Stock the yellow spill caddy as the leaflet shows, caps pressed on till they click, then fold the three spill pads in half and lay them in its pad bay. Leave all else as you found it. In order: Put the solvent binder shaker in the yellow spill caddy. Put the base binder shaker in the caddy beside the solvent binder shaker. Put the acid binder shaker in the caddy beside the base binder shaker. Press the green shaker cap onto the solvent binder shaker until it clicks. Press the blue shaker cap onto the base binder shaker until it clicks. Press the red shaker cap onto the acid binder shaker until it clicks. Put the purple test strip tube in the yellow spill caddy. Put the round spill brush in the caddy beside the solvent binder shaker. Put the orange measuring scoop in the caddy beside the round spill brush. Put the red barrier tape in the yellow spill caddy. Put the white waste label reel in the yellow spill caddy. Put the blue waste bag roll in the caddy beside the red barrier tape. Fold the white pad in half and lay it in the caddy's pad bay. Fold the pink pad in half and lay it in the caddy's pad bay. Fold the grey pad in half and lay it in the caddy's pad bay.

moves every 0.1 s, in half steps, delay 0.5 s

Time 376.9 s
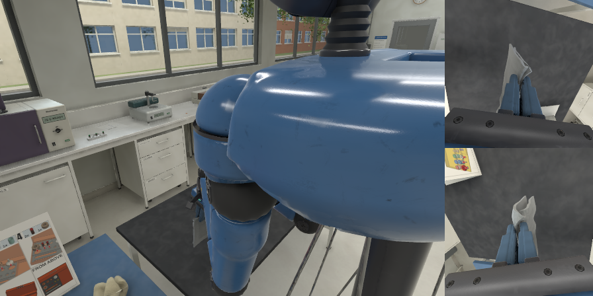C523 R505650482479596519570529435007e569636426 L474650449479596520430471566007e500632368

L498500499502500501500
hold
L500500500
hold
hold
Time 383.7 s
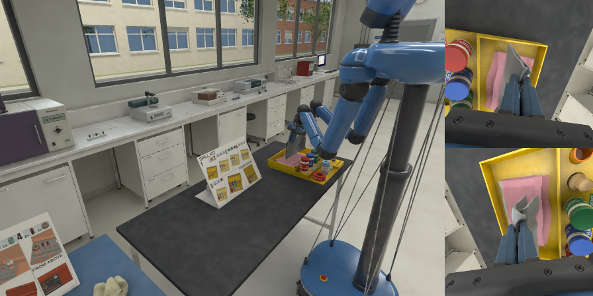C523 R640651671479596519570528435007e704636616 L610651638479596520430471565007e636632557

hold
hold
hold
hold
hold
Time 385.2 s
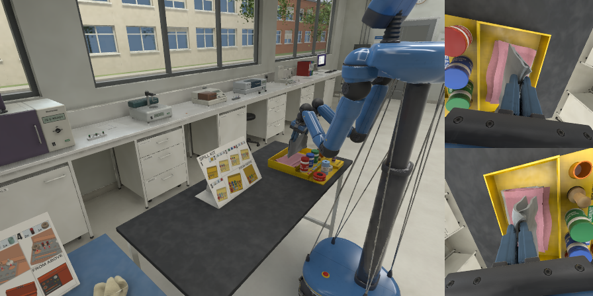C523 R644650676479596520570528435007e709636621 L614651643479596520430471565007e640632562

R524526486495500493500 L524526486493500492500
R521526487493500492500 L520526488493500492500
R513524493492500493500 L512526495492500493500
R504524500494500494500 L502524501494500494500
R492524509494500494500 L491522508495500493500
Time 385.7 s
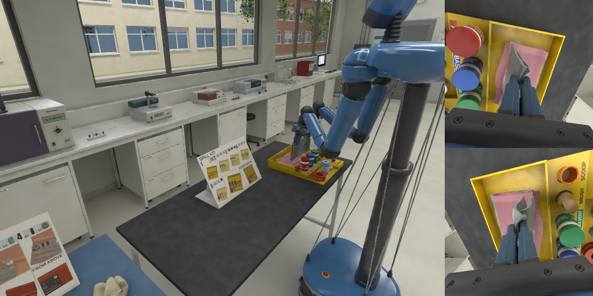C523 R649656673484598515571522434007e712636618 L619656640483597515428478566007e641632560

R484522516494500494500 L484522516495500493500
R480522519494500494500 L480522519494500494500
R480522519495500493500 L480522519494500494500
R480520519 L480520519496500495500
R480520519497500496500 L479520518496500495500
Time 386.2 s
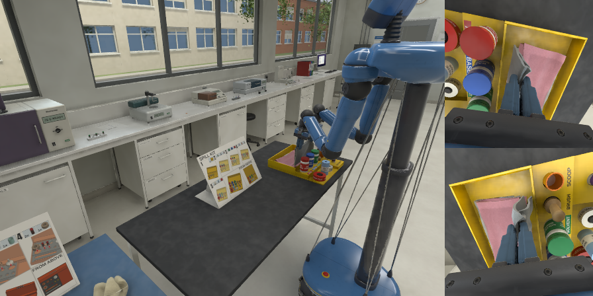C523 R654663671490599509573514433007e714636616 L623663638490599509427486567007e642633559

R481522517496500495500 L481522517497500496500
R480522519496500495500 L481522517497500496500
R480522519496500495500 L480522519496500495500
R480522519496500495500 L480522519496500495500
R481524517 L481522517497500496500
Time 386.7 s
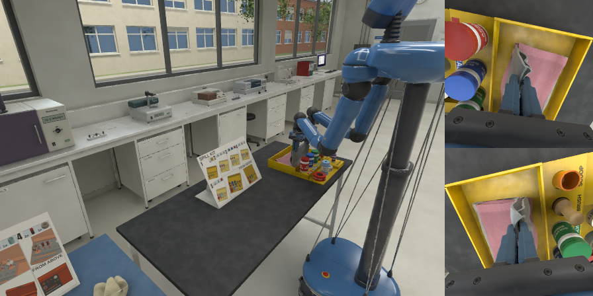C523 R648670676495600505573507432007e708635622 L618670643495600504427494568007e639630565

R482524515497500498500 L482524515496500495500
R482524515496500495500 L482524515496500495500
R484524516496500495500 L482526515496500495500
R484526516496500495500 L482526515
R482526515497500496500 L482524515497500496500
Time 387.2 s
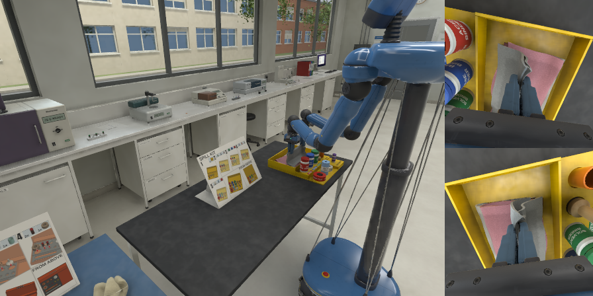C523 R643676681500600500573501432007e701633628 L613676648499600501427499568007e635627571

R482526515497500496500 L483526514496500495500
R485526514497500496500 L485526514496500495500
R485526514497500496500 L485528514
R486528513495500497500 L486526513497500498500
R489522512497500498500 L490522510
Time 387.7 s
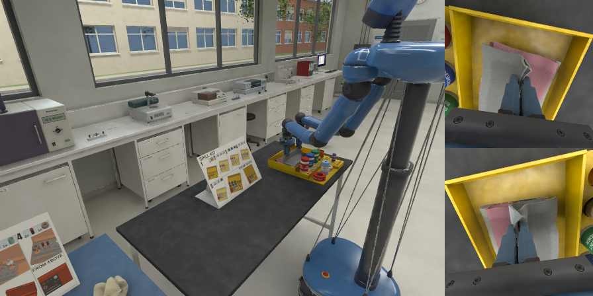C523 R638683685503600497573495432007e695631634 L608683653503600497427504568007e631623578

R492514509 L491516508499500497500
R496508503
hold
hold
hold
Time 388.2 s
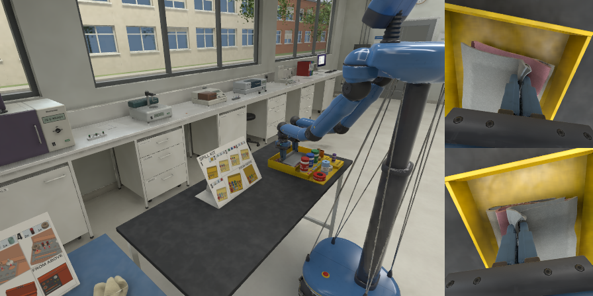C523 R633691689507600493573491432007e689627640 L603691656506600494427509568007e626616587

R500500500498500499514 L500500500498500499515
hold
L500500500
hold
hold
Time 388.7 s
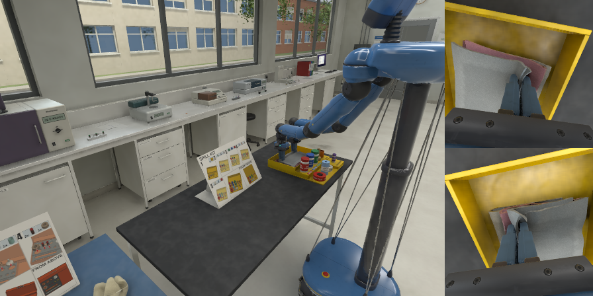C523 R632693690507600493573490432007e687626641 L602693658508599493427510568007e625613589

hold
hold
hold
L500500500
hold
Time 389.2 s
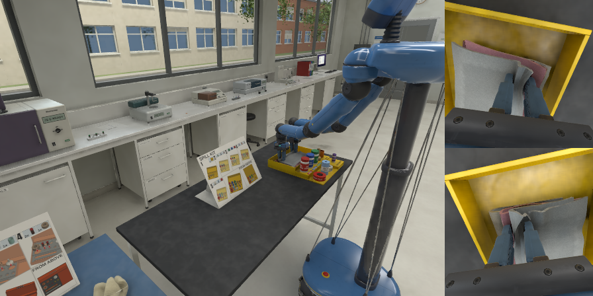C523 R632693691507599492573489432021e687625641 L602693658508599493427511568022e625613590

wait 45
R499500502502500501500 L499500502501500503500
R498500503503500502500 L498500503503500504500
R495500504504500505500 L496500503504500505500
R493500505504500505500 L494500503504500505500
R494500506504500505500 L493500505504500505500
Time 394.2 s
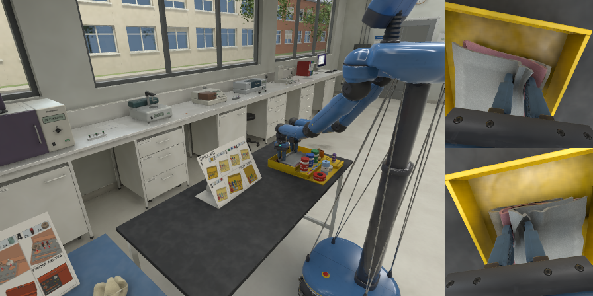C523 R632693690507599492573489432021e687625641 L602693658508599493427511568022e625613590

R493500505506500506500 L493498508506500506500
R493500505506500506500 L494500506506500506500
R493498508504500505500 L493500505506500506500
R493500508504500505500 L493500505504500505500
R493500505506500506500 L494500506504500505500
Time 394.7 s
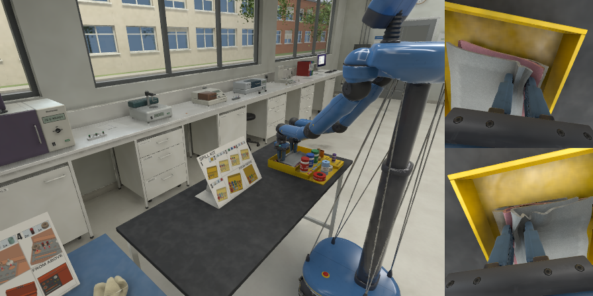C523 R631693692505600496573494432021e687626641 L601693659504600495427506568022e625614589

R493500505506498506500 L493500508505500507497
R494500506506498506500 L493500505505500507509
R495500504504500505500 L494500503504500505500
R495498504 L495498504
R496486503 L496486503502500501500
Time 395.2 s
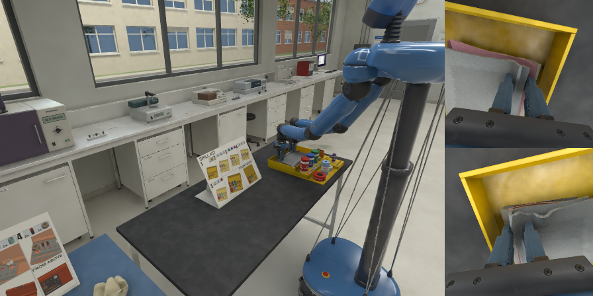C523 R629693693500600500573501432021e688626640 L599693660499600500427499568022e626616587

R499474502 L499474502
R504460497502500501500 L505462496
R509450492 L509450492
R520452481501500503500 L519452483501500503500
R526458474501500503500 L528458475503500504500
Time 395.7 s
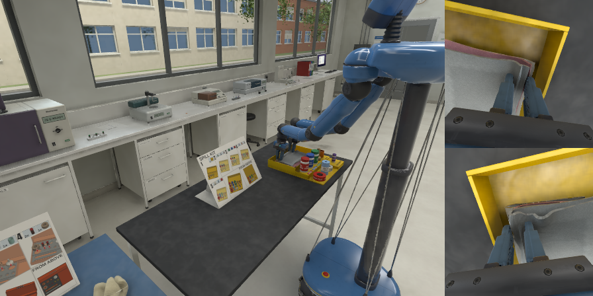C523 R628693695496600504574506433021e689627639 L598693662495600504427494568022e627617586

R533462470502500501500 L533462470
R534462469503500502500 L534464469502500501500
R534464469503500504500 L534464469501500503500
R533466470 L534464469503500504500
R533464470502500501500 L533464470
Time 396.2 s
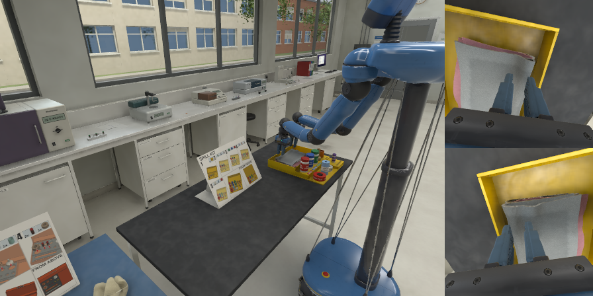C523 R631682692494600505573508433021e692629636 L600682659494600505427492568021e629621582

R531464469503500502500 L532466472502500501500
R525472475 L527472476501500503500
R519480483501500503500 L518480480501500503500
R509490492 L509490492
L503498499
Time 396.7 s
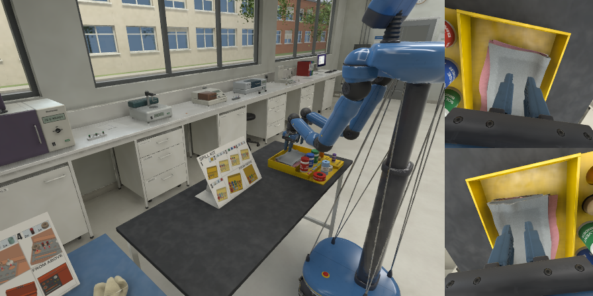C523 R640671684492599508573511433021e701633628 L610671650491599508427488567021e635627571

hold
hold
hold
hold
R501498498 L501498498
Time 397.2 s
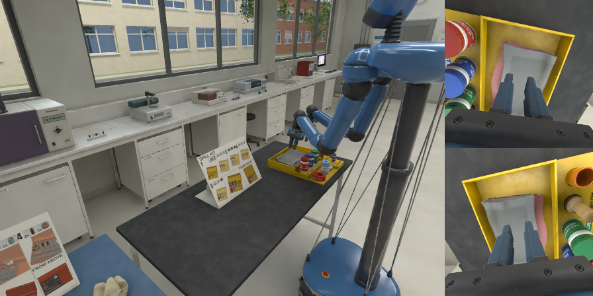C523 R645665679490599509573514433021e707635623 L615666646489599509427486567021e638630566

R499498497
hold
hold
hold
R512488500502500501540 L497490485502500501540
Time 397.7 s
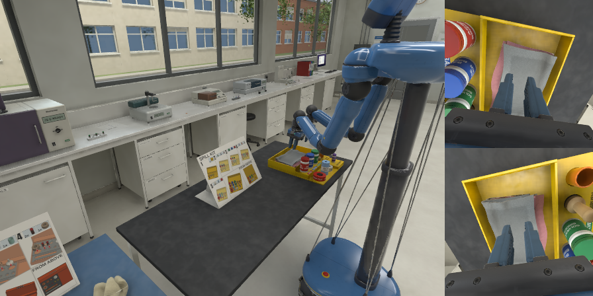C523 R645666679490599509573514433021e707635623 L615666646490599509427486567021e638630566

R525476500504500505540 L495478472504500505540
R538462501508500509540 L492466457508500507540
R549454502510500510540 L490460444510500510540
R556460506510500510540 L487462438510498510540
R559470513509500508537 L482468437508498509540
R562480521506500506500 L478478437505500507537
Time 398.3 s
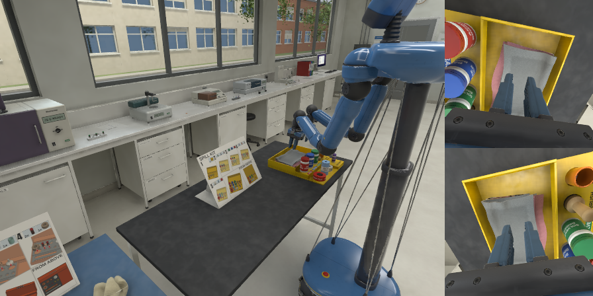C523 R646665679490599510573514433021e707635623 L614665645489599509427486567021e639630565

R563488526504500505500 L475486435504500505500
R566492530504500505500 L471490433503500504500
R567492528505502503500 L472492431503500504500
R567492528505502503500 L473494430503500504500
R567492528504500505500 L473494430503500504500
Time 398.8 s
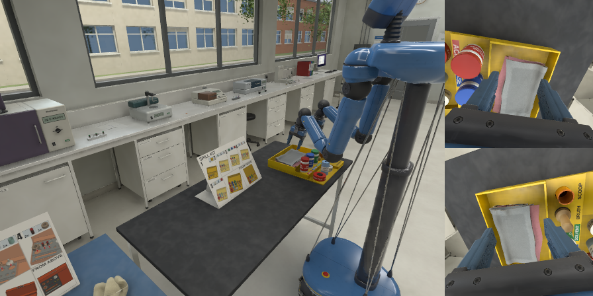C523 R659654680481596518571527435086e715637616 L611655630481597518429474565071e641635551

R567492528504500505500 L472494431504500505500
R565494527503500502500 L472494431503500506500
R553494523503500502500 L472494431502500505500
R539496517 L471494433503500504500
R518498508 L476496445503498504500
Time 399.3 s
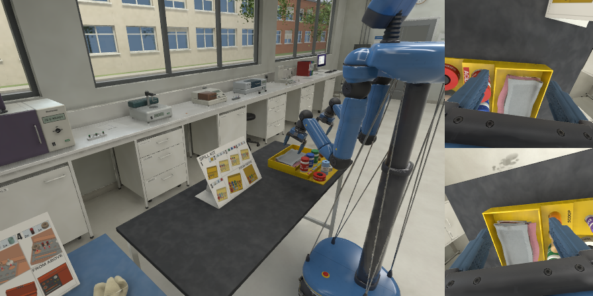C523 R677652688476595522569533436094e719637612 L604652611478595521430469564094e645637535

L485496462
R500500500 L493498480
L497500494
hold
hold
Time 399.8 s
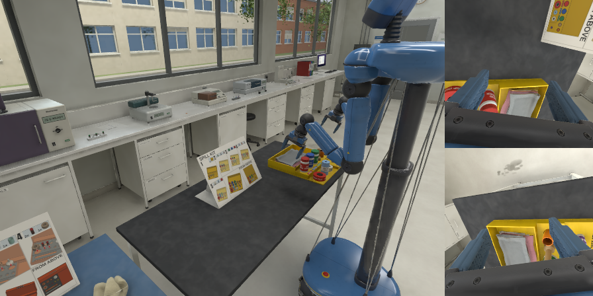C523 R693650695473593525568537437094e719637612 L596651592474593525431464563094e654636523

hold
R500498500
hold
hold
hold
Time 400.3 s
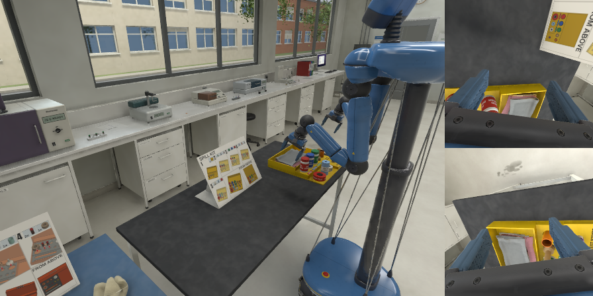C523 R694650695473593525568537437094e719637613 L594650586473593525431463562094e657635521

hold
hold
hold
hold
hold
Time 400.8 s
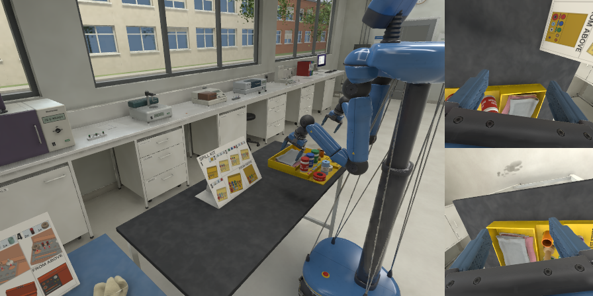C523 R694650695473593525568537437094e719637613 L594650586473593525431463562094e657635521

hold
hold
hold
hold
hold
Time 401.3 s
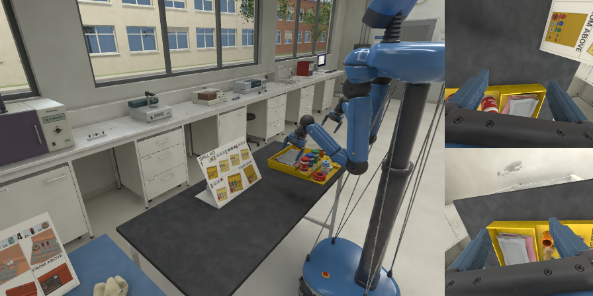C523 R693650695473593525568537437094e719637613 L594650586473593525431463562094e657635521

done
